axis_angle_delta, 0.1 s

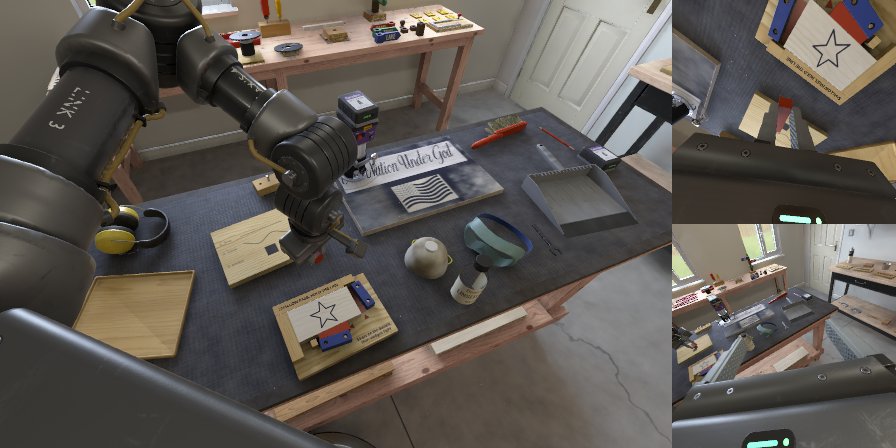R 209 -483 500, 94 19 -29, 22 -97 7, 110. L 447 190 150, 23 10 -97, -90 41 -17, 17. Base. Head 20 50. Camera 123 26 669, 60 22 -77, 34 -94 0

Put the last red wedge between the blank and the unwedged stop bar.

right position: 0.0 0.0 0.0; rotation: 0.49 -0.48 0.73 0.1
left position: -0.9 -5.6 -1.3; rotation: 0.45 0.41 -0.79 4.4; gripper: 0.0
base: 0.0 0.0 0.0
